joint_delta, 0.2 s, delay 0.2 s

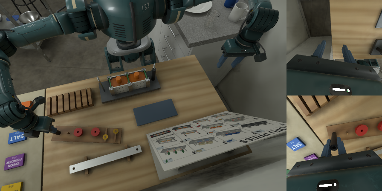R joints 110 72 -114 89 -84 86 -150, 451 -458 72, 0 0 -100, 25 97 0, 19. L joints 136 67 -124 107 -72 95 20, 409 351 182, 1 1 -100, -26 -97 -1, 54. Torso joints 393. Base. Camera 692 -110 669, -44 12 -89, 28 96 -1

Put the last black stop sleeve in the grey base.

R560498494506517551507481 L500501500500500500500500 B500500500
